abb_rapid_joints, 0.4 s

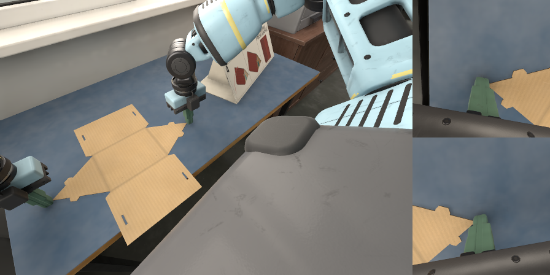R joints -23 136 34 105 108 -56 52, 508 -314 12, 0 0 -100, -15 -99 0, 0. L joints 120 24 -94 85 88 -85 54, 567 106 12, -1 1 -100, -13 -99 -1, 0. Torso joints 315. Base. Camera 193 -56 428, 42 -46 -79, -74 -67 0
T_ROB_R: MoveAbsJ [-23.4,135.8,34.0,105.4,107.9,-55.9,52.3], vmax, fine, tool0;
T_ROB_R: g_MoveTo 0.0;
T_ROB_L: MoveAbsJ [120.5,23.6,-94.4,84.8,88.3,-85.0,53.6], vmax, fine, tool0;
T_ROB_L: g_MoveTo 0.0;
Set_torso [314.9];
Set_base [0.0,0.0,0.0];

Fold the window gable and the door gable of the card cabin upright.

T_ROB_R: MoveAbsJ [-22.3,135.9,34.5,105.6,109.0,-56.9,52.1], vmax, fine, tool0;
T_ROB_L: MoveAbsJ [121.1,23.3,-93.6,84.8,89.0,-85.8,53.8], vmax, fine, tool0;
T_ROB_L: g_MoveTo 1.0;
Set_base [0.1,0.0,0.0];
